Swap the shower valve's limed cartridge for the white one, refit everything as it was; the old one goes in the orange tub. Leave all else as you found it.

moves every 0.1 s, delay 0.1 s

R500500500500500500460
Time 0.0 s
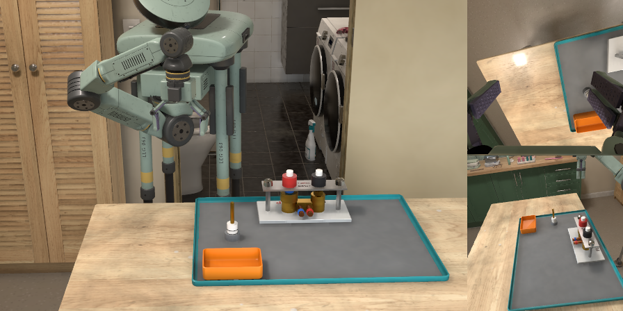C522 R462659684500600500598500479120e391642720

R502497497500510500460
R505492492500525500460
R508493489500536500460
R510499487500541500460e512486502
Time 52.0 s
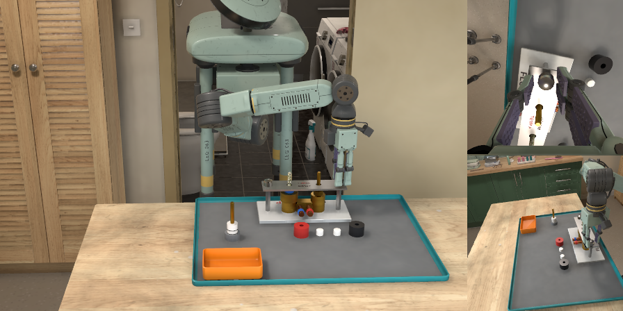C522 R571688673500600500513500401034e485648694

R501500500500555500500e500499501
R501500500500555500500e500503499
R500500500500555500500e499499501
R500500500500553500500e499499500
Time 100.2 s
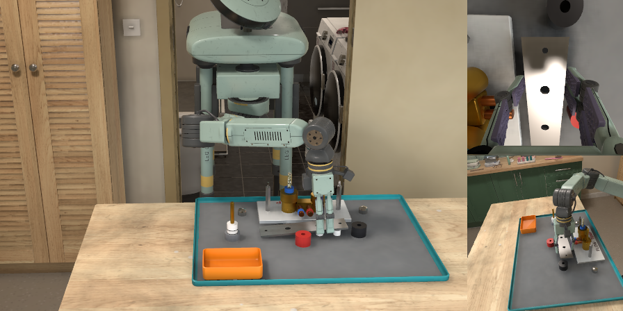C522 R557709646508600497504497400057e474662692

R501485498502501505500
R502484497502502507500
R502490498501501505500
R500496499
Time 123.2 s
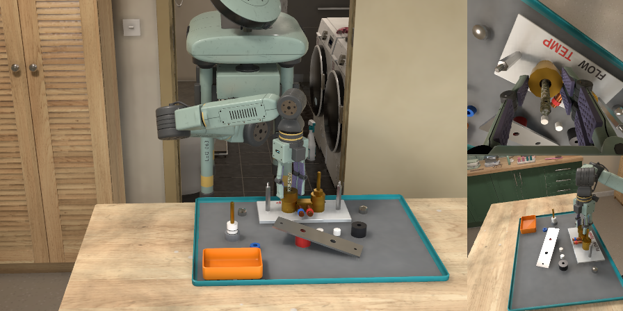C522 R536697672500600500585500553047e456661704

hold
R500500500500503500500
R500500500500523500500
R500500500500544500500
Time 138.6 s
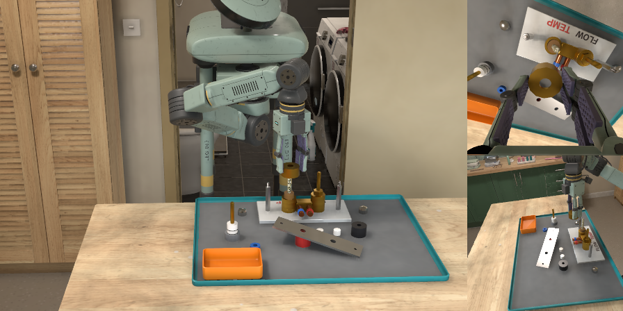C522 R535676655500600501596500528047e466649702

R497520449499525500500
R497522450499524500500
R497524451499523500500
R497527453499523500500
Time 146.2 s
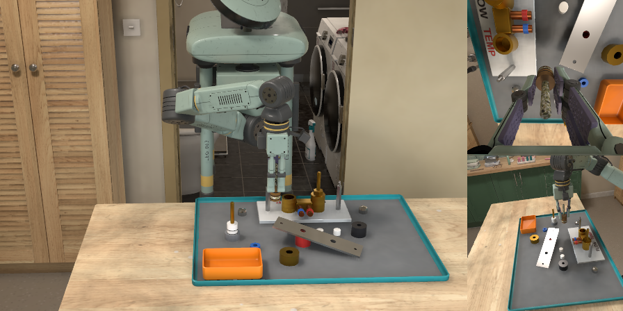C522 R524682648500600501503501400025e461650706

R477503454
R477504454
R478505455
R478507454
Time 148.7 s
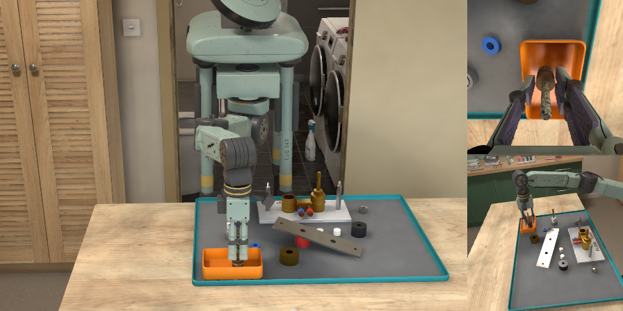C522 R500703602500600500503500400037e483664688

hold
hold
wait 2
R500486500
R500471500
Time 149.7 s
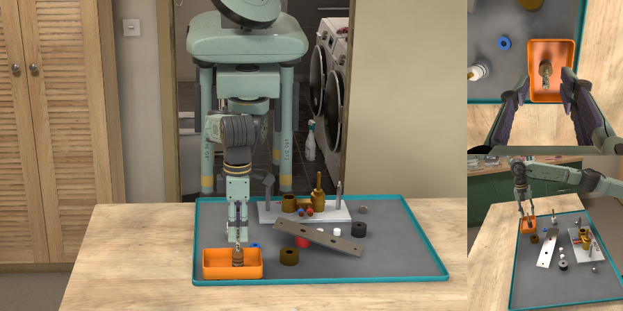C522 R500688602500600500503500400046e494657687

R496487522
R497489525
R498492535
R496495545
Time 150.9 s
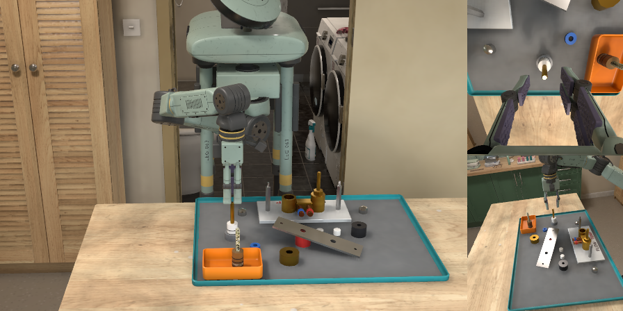C522 R497684638500600499503499400046e452652711

hold
R500502500
R500511500
R500520500
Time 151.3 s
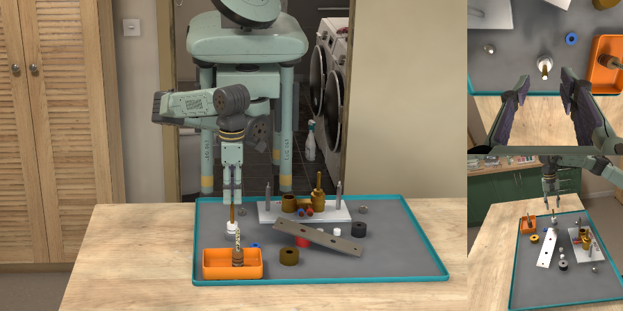C522 R497684638500600500503500400045e452653711

R500526500
R500527501
R500527500
R500526500500500500488
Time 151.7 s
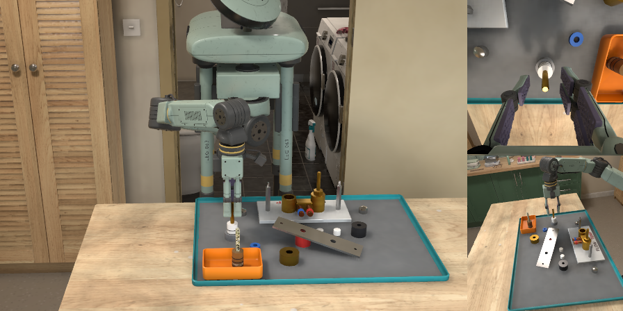C522 R497694638500600500503500400046e449657711

R500521500
R499513500
R500506500
hold
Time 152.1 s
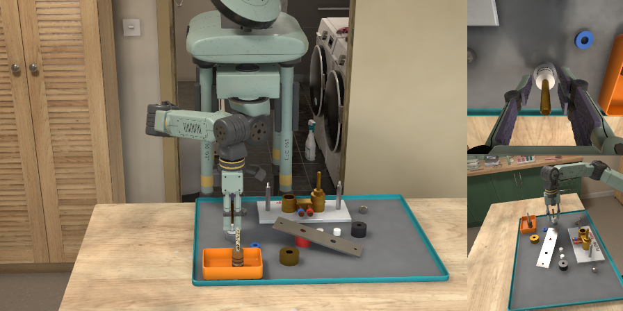C522 R497704638500600500503500400033e447662711

hold
R500500500500500500466
hold
hold
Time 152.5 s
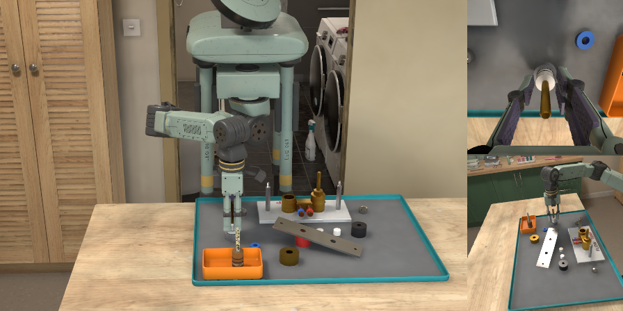C522 R497704638500600500503500400027e447662711

hold
hold
hold
hold
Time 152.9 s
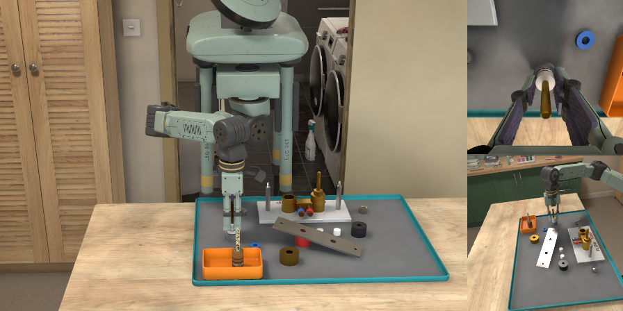C522 R497704638500600500503500400026e447662711

hold
hold
hold
R500485500
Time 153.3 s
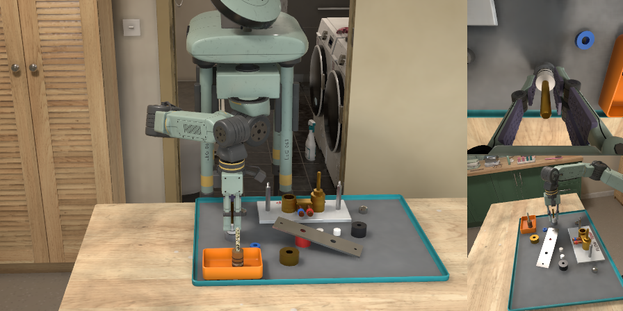C522 R497704638500600500503500400025e447662711

R501470501
R508462507
R516462514
R525468522
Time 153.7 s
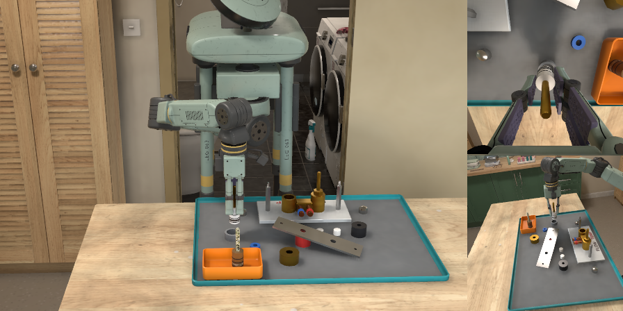C522 R500691640500600499503499400025e450657712

R531476528
R535483531
R536489532
R537494532
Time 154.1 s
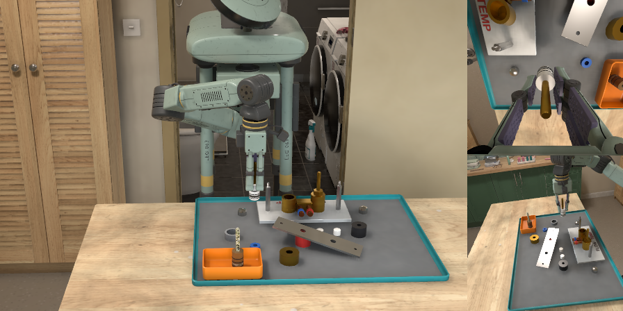C522 R516681654500600499503499400025e453648713

R537498532
R537504532
R535511530
R527518523
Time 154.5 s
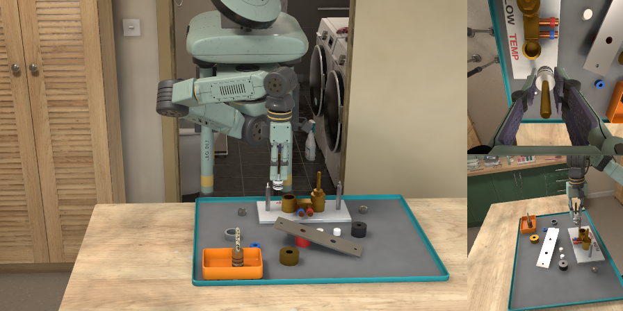C522 R530682667499600499503499400025e456645713

R515521514
R507515507e499511494
Re499508496
hold
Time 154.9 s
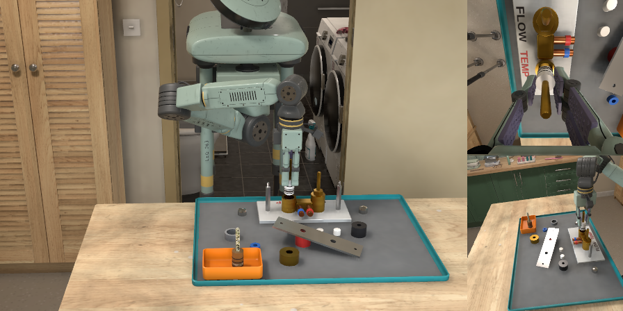C522 R536688672500600500503500400025e457647710

hold
R500501500
R500503499
R500506499
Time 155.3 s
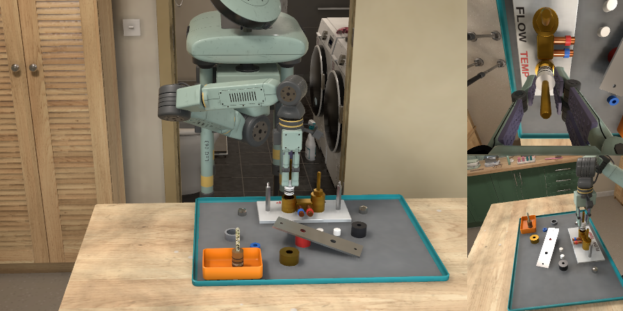C522 R536689672500600500503500400025e457648710

R500510500
R500517500
R500522500
R500518500
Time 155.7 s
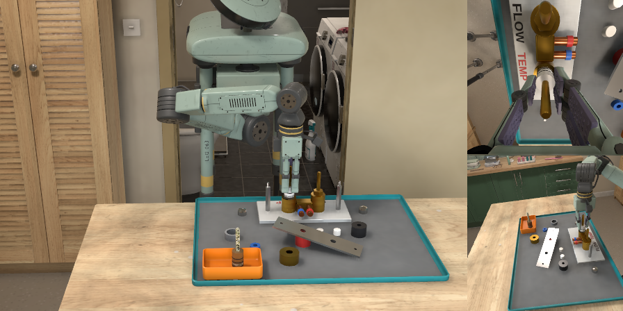C522 R536695672500600500503500400025e456650710

R500509500
R500503500
hold
hold
R500501500500500500520
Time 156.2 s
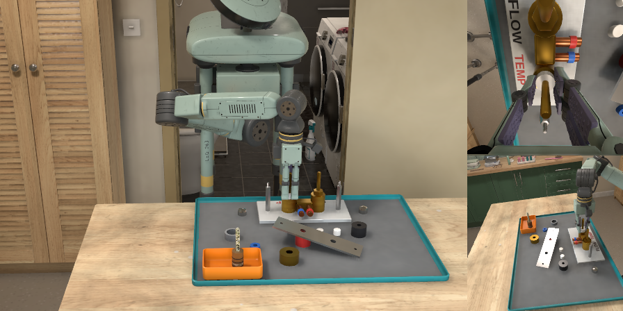C522 R536698672500600499503499400025e455652709

hold
hold
hold
hold
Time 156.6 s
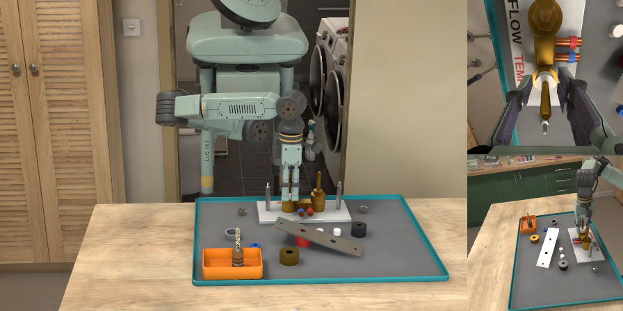C522 R536699672500600499503499400041e455652709

hold
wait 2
R500485500
R500469500
R500459498500499500500
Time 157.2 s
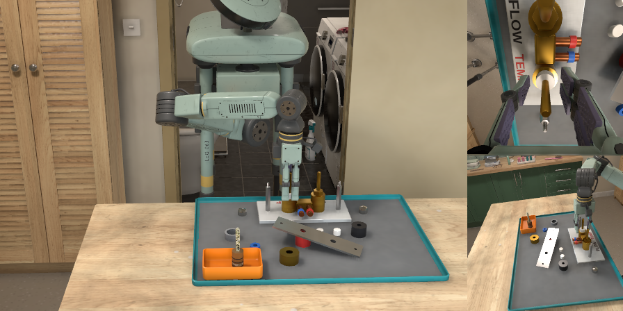C522 R536696672500600500503500400046e455651709

R500456493500497500500
R499462480500492500500
R498474466500487500516
R498489456500483500500
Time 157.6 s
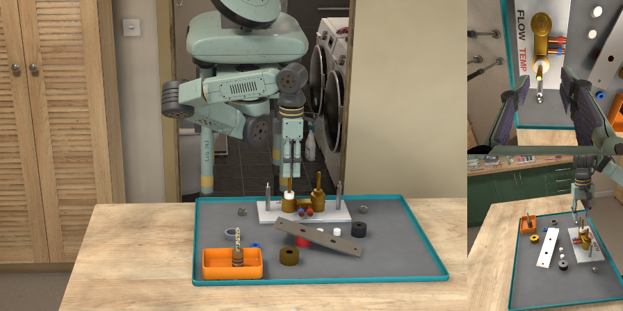C522 R536678668500600499509499400046e460645709

R497502452500481501500
R497511452500481501500
R497517452499481500500
R497521452499481500500
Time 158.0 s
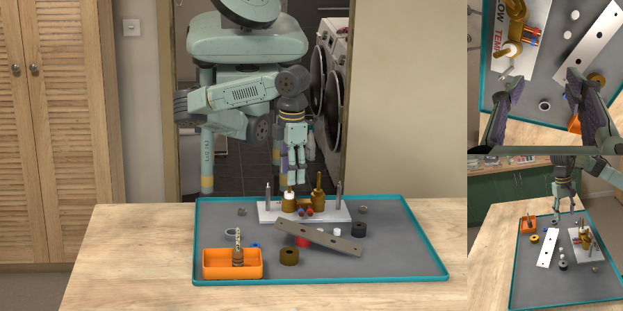C522 R534677645500600501539501408062e471651698

R497522454499482501500
R498525455499482501500
R498528457498483500500
R497531457498483500500
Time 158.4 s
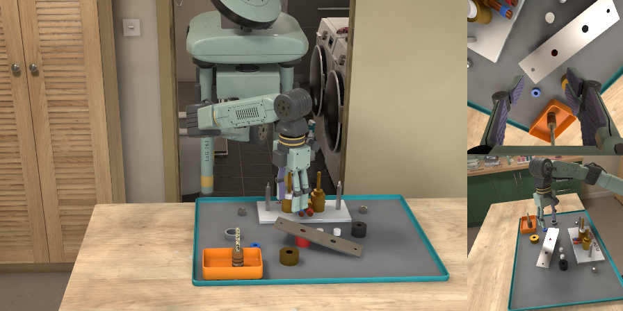C522 R533685628500600501559501420062e479656692

R497532461499485500500
R498531470499488501500
R499527479498492501500
R499517489499496500500
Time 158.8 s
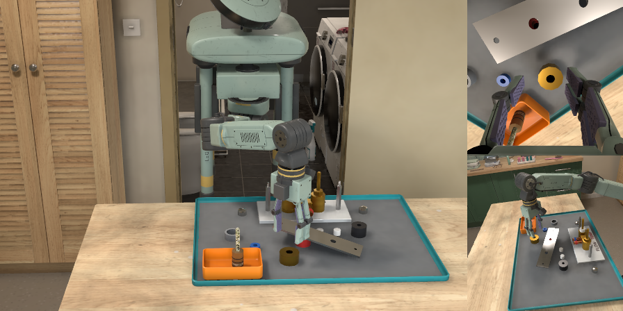C522 R532700611500600501577500436062e490664686

hold
R500501499
hold
R500502500
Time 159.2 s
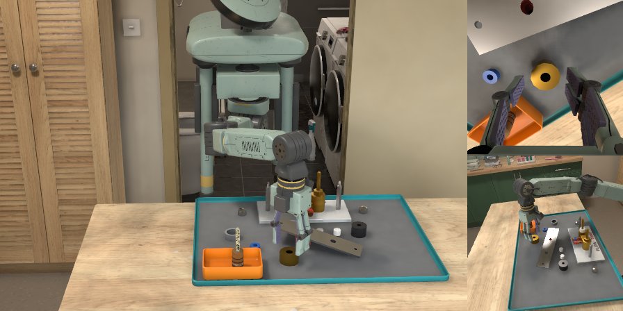C522 R532703609500600501578500437062e490665686

R500508500
R500515500499500500493
R500515500
R500510500
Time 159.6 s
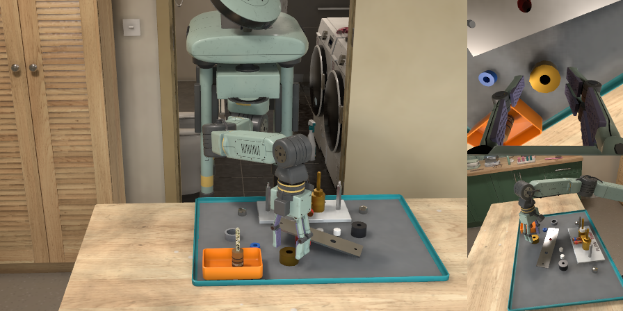C522 R532706609500600500578500437061e488667686

R500505500
hold
hold
R500500500501500500460
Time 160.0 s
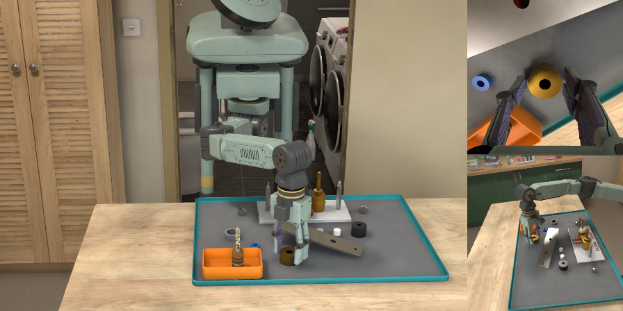C522 R532709609500600499578499437055e487668686

R500500500501500500460
R500500500500500500460
R500500500499500500460
R500500500500500500490
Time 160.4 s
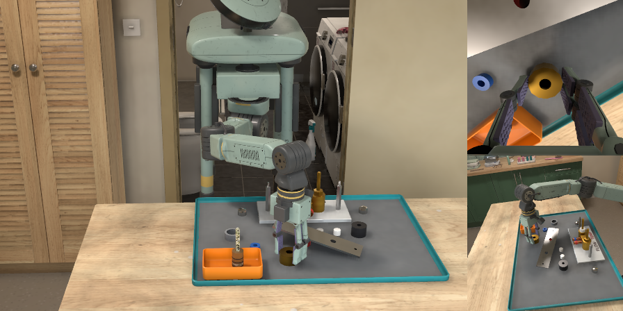C522 R532709609500600500578500437047e487668686

R500500500500500500490
R500500500500500500490
hold
hold
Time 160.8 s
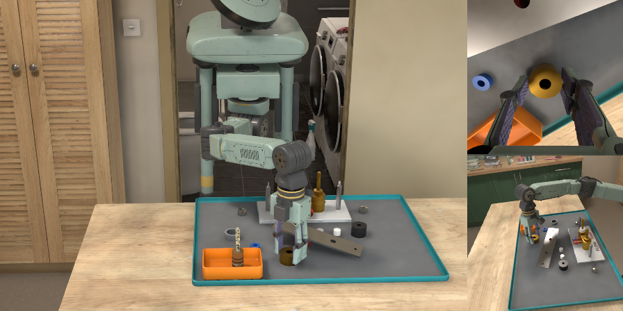C522 R532709609500600500578500437047e487668686

hold
R501484505500496500500
R501469512500492500500
R501461524500486500500
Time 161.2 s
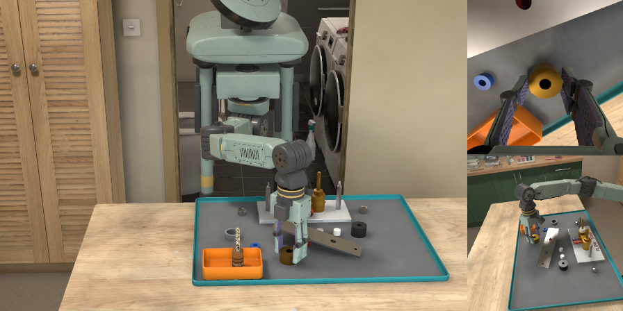C522 R532705611500600500581500441047e487665686

R502462535500481500500
R502466541500477500500
R503469545501473500500
R503473547501472500500
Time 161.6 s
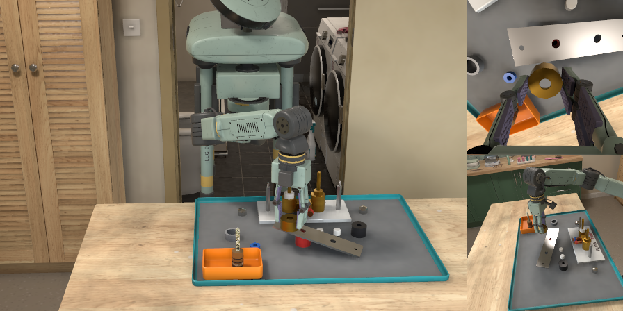C522 R533691624500600499593499463047e479659691

R503476549501472500500e478481518
R503478550501471500500e479481519
R503480552501470500500e482489515
R503484551502470500500
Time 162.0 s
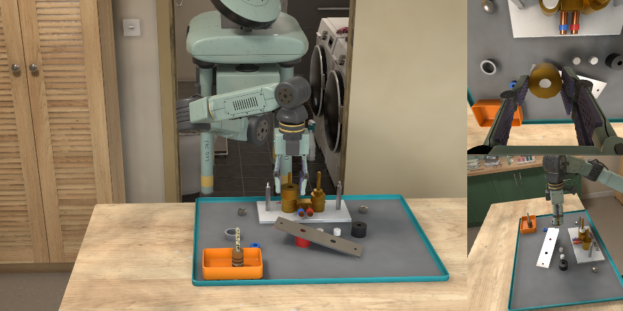C522 R535679648500600498599500511047e467652700

R503487552502470500500
R503494545501474500500e488499509
R502500534501480500500e488492513
R502501519501488500500e493492509
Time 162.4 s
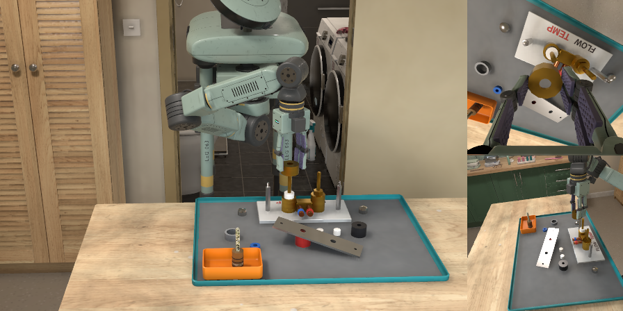C522 R536674667500600499588501547047e462652704

R501500507
hold
hold
R500501500
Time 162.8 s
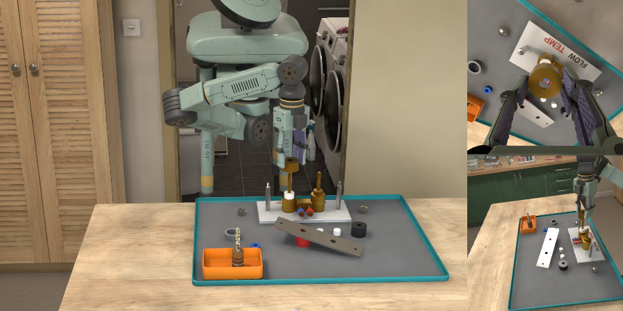C522 R536675672500600500583500556047e460650706

R501503501500501500500
R501506500
R500510500
R499516500
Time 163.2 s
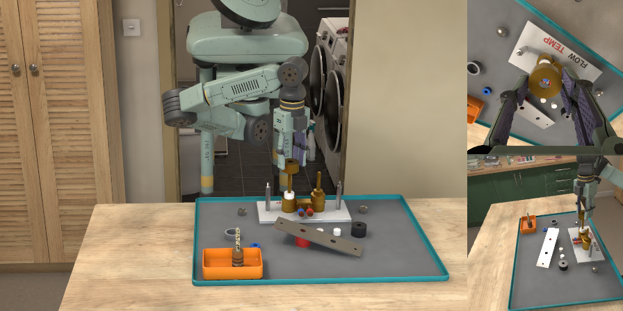C522 R537677672500600500583500555047e460651706

R500522500
R500524500
R500525500
R500524500
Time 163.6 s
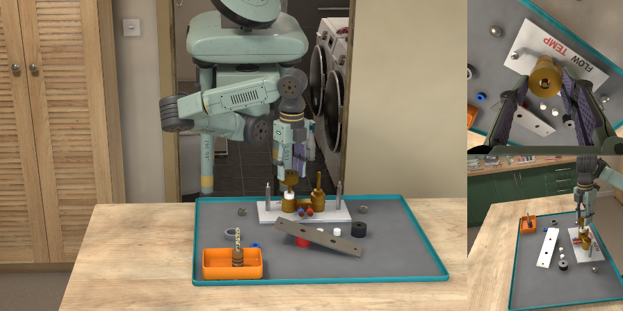C522 R536686672500600500583500555047e458655705

R500523500
R500519500
R500512500
R500507500
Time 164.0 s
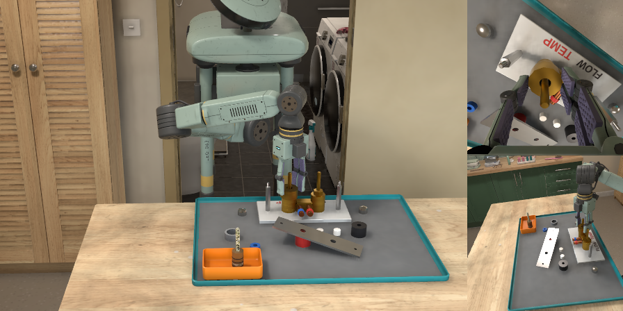C522 R536695672500600500583500555047e456660704

hold
hold
R500503501501511500500e499494504
R500504500501522500500
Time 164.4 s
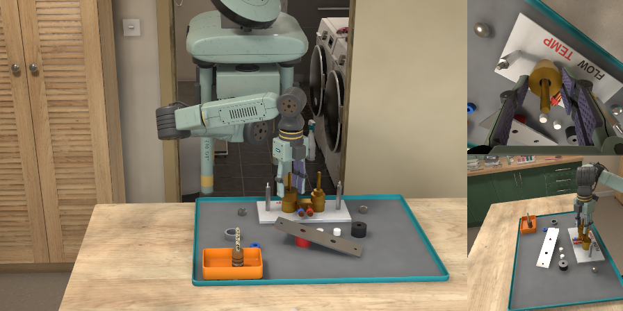C522 R536697672500600499585500553047e456661704

R500504500501525500500
R500504501501526500500
R501504501501526500500
R501504501501526500500
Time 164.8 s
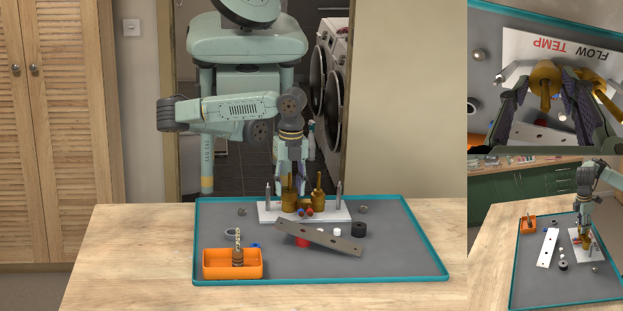C522 R536697672500600499599500513047e456655707

R501504501501527500500
R500504501500527500500
R500504501500526499500
R500504501501526499500e499503499
